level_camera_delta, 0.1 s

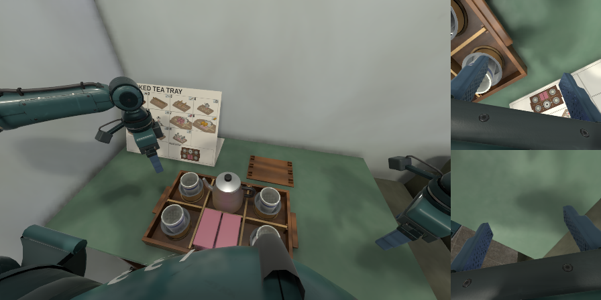R 373 374 140, 0 100 0, 85 0 53, 90. L -221 369 353, 1 100 0, -51 0 86, 90. Base. Camera 527, 0 69 73, 100 0 0

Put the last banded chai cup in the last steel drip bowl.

R500500500 L465503509501500500500 B500500500
